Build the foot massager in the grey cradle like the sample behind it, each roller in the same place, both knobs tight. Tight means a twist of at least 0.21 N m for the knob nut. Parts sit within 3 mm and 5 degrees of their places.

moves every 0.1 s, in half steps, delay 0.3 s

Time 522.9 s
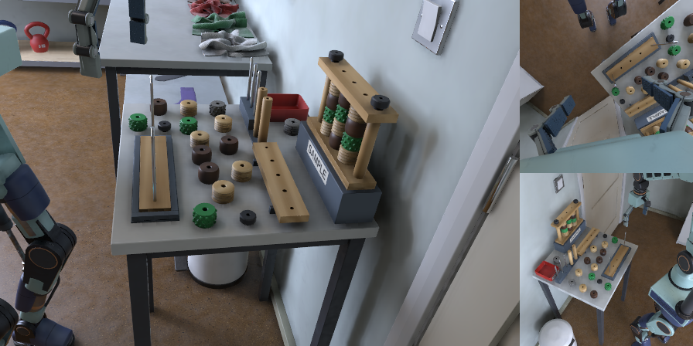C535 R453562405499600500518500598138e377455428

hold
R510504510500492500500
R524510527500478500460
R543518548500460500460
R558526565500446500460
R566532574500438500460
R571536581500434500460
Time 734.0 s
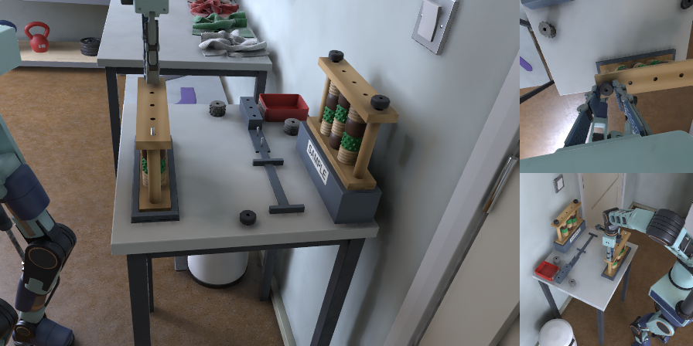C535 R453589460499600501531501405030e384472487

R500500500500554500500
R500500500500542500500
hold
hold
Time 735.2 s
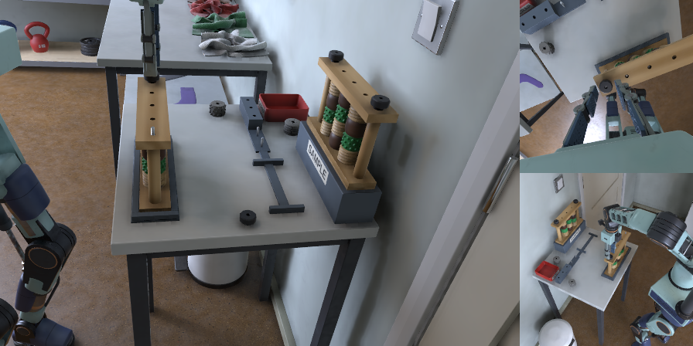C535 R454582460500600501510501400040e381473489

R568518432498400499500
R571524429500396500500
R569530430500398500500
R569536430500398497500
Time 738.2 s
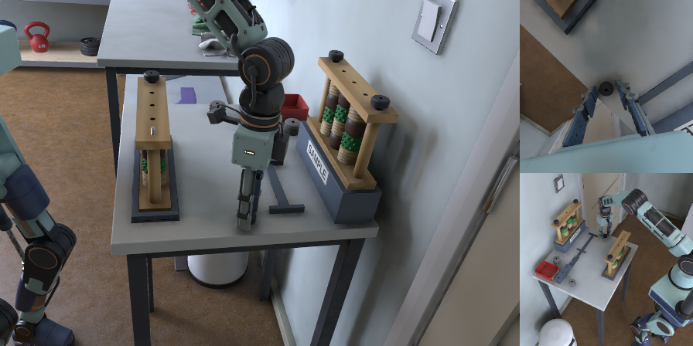C535 R508629405499600499524501597043e442509434

hold
R500500500
hold
hold
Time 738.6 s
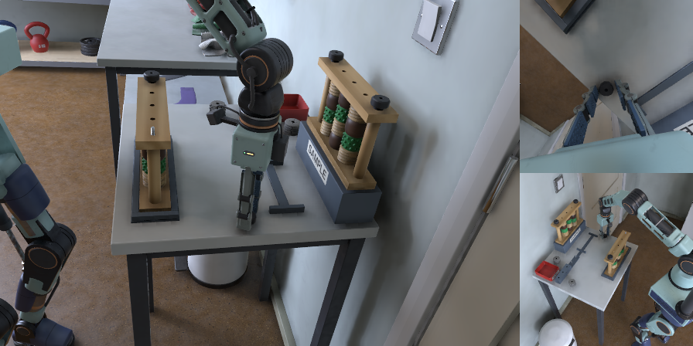C535 R508629404500600500524500597036e442509434

hold
hold
R496472502500492500500
R489442501500482500500
R475416503499460502500e469436506
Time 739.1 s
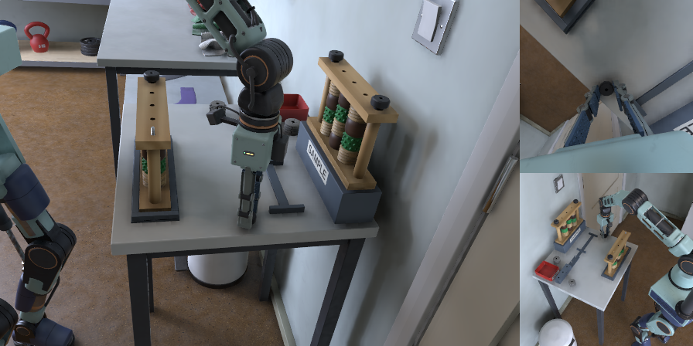C535 R508629405500600500524500597031e442509434

R462408505500436503500e456422503
R452404508500416503500
R445408507500408503500
R442414507500402503500
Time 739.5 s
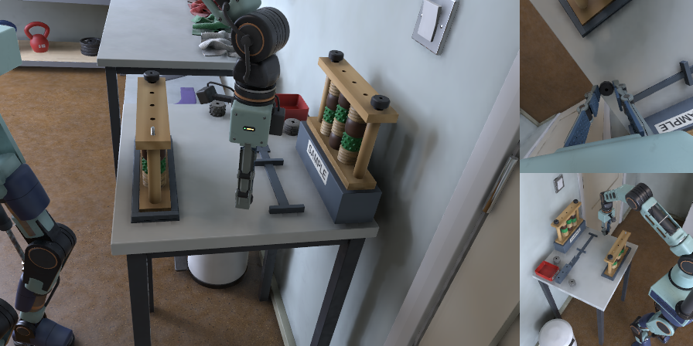C535 R504615405500600500502500600031e437500435

R442422507500400503500
R441432506500398503500
R440442508502398501500
R441456509502400501500
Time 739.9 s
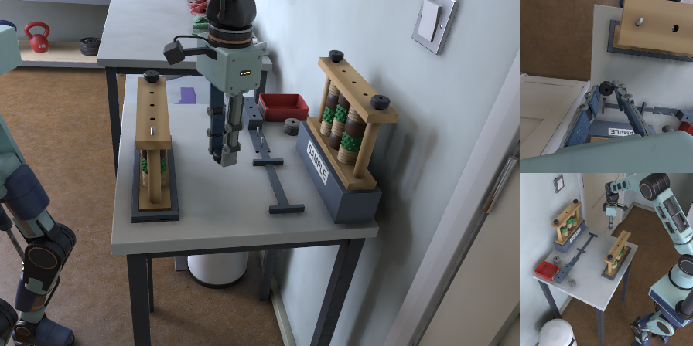C535 R492596407500600500436500577031e424481432

R442466507499398502500
R442476507499396502500e447468493
R441484509502398501500e451474494
R441492509502398501500
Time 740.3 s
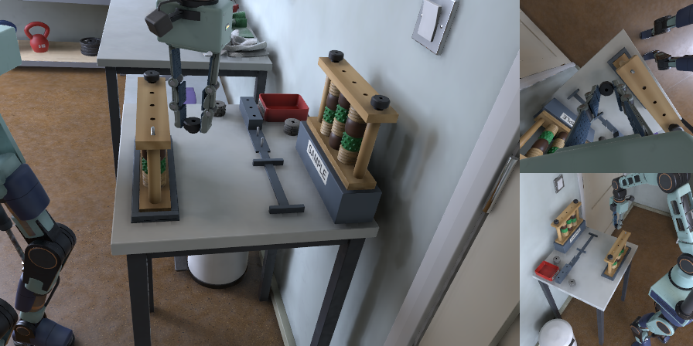C535 R480584409500600500401500512030e409468428

R445498507500402503500
R457502506500418503500
R471506505502442501500
R483506502500468500500
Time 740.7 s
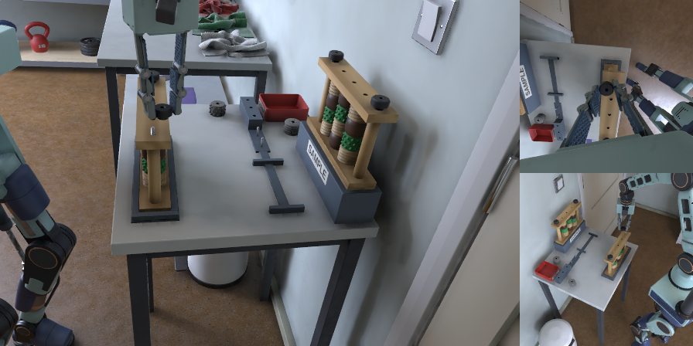C535 R468581410500600500415500447030e397462426

R494504501500490500500
hold
R500500500
R498500499
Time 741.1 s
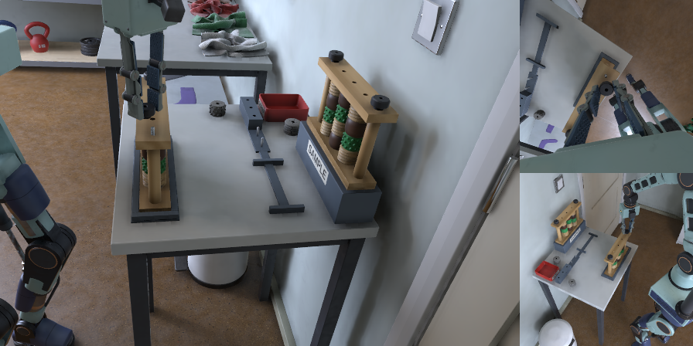C535 R461582411499600500447500415030e392460425

hold
hold
hold
R501500498
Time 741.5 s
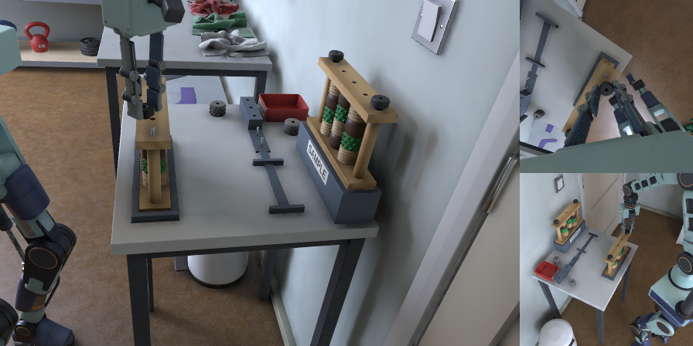C535 R461582411499600500448500415030e392460425

R505502497
R507504495
R508504493
R506502492
R506502492
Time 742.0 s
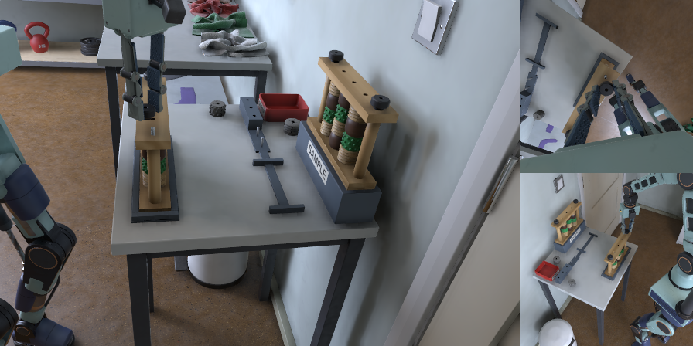C535 R462582411499600500448500415030e393460425

R508504493
R508504493
R508504493
R504506495
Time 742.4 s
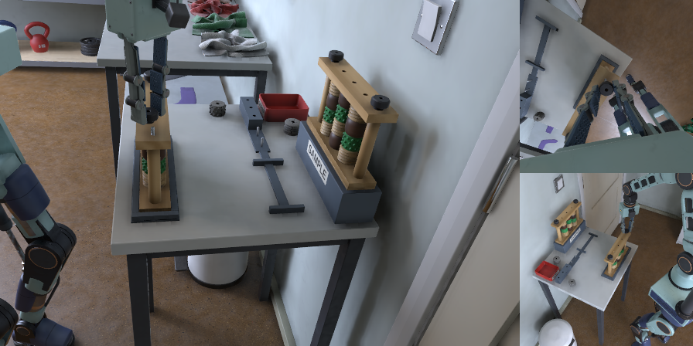C535 R463583409499600500448500415030e394461424

R503508497
R501510498
R500510500
R500510500
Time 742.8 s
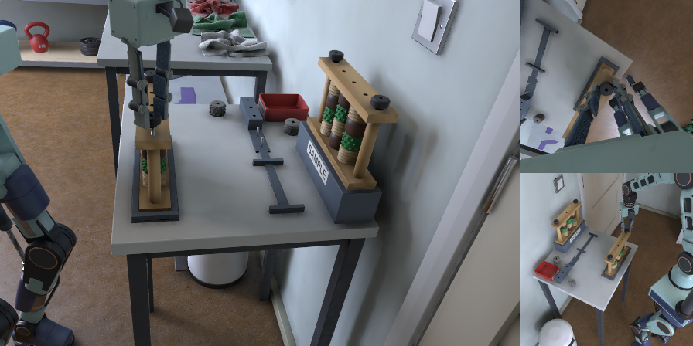C535 R464584408499600500448500415030e396462423

R500510500
R500512500
hold
R500500500
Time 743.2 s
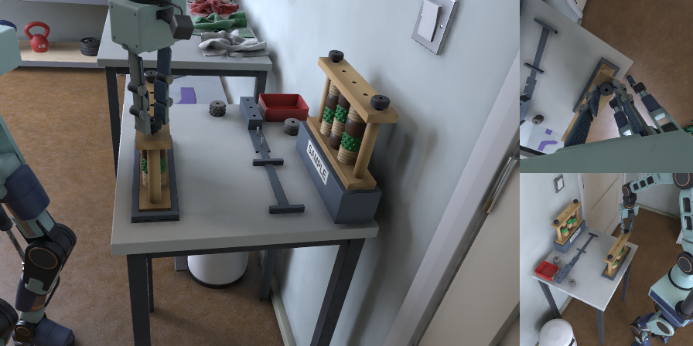C535 R465587408499600500448500415030e397462423

hold
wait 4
R500500500500550500504
R500500500500600500500
R500500500499618502500
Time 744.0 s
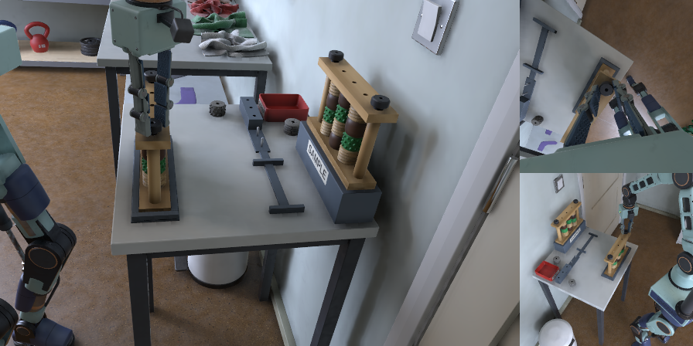C535 R465587408499600500448500415030e398463422

R500500500499618502500
R500500500499618502500
R500500500499618502500
R500500500499618502500
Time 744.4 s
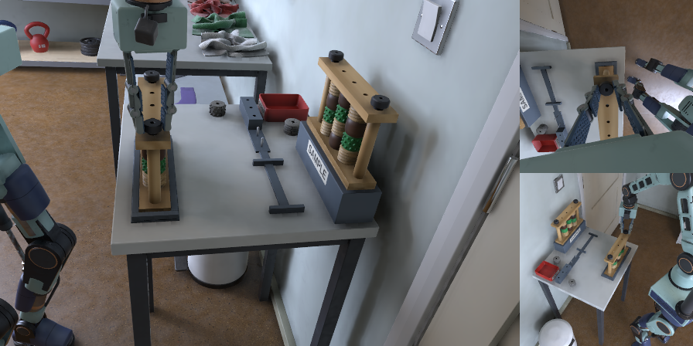C535 R465587408499600501405499469030e399463425

R500500500499622502500e507502529
R500500500499620502500
R500500500499620502500
R500502500499620502500
